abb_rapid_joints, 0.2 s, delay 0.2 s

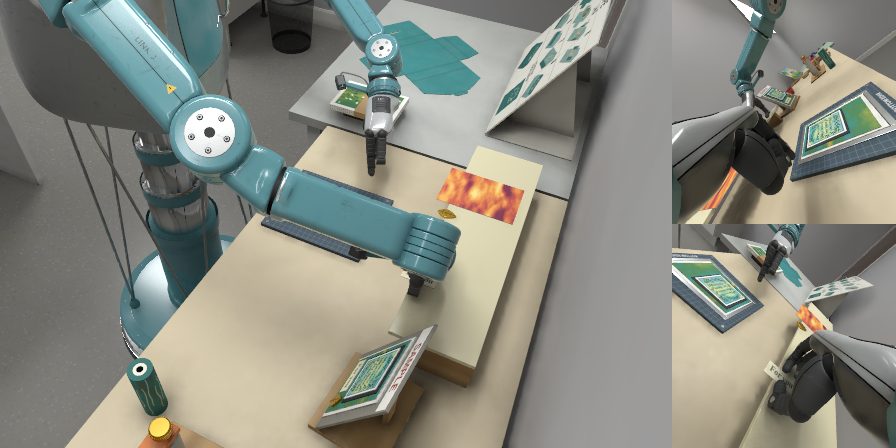R joints 55 36 -42 36 93 -73 -89, 540 -362 71, 0 0 -100, 34 94 0, 7, tips 17 31 107, 18 61 108, 6 44 68. L joints 55 11 -83 62 118 -31 -76, 451 -101 64, 3 -40 -91, -6 91 -40, 0, tips 21 -44 80, 18 -47 124, 6 -43 74. Torso joints 388. Base. Camera 441 -908 764, -5 68 -73, 99 10 3
T_ROB_R: MoveAbsJ [55.3,35.5,-42.3,35.6,92.6,-73.5,-89.5], vmax, fine, tool0;
T_ROB_R: g_MoveTo 6.8;
T_ROB_R: Set_thumb [17.4,30.7,106.6];
T_ROB_R: Set_index [18.1,61.5,107.7];
T_ROB_R: Set_middle [6.3,43.7,67.5];
T_ROB_L: MoveAbsJ [55.0,11.1,-82.6,62.3,118.1,-31.0,-75.8], vmax, fine, tool0;
T_ROB_L: g_MoveTo 0.0;
T_ROB_L: Set_thumb [21.0,-44.2,80.4];
T_ROB_L: Set_index [17.6,-47.2,124.4];
T_ROB_L: Set_middle [6.1,-43.3,74.1];
Set_torso [387.9];
Set_base [0.0,0.0,0.0];

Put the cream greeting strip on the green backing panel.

T_ROB_R: MoveAbsJ [48.8,42.2,-41.0,53.4,92.3,-69.7,-76.3], vmax, fine, tool0;
T_ROB_R: g_MoveTo 0.0;
T_ROB_R: Set_thumb [17.6,32.8,105.3];
T_ROB_R: Set_index [18.9,56.6,106.0];
T_ROB_R: Set_middle [6.3,44.7,64.4];
T_ROB_L: MoveAbsJ [55.0,11.1,-82.7,62.4,118.1,-30.9,-75.7], vmax, fine, tool0;
T_ROB_L: Set_thumb [21.2,-44.5,80.8];
T_ROB_L: Set_index [17.3,-46.6,124.3];
T_ROB_L: Set_middle [5.7,-43.7,74.2];
Set_base [0.1,-0.1,0.0];
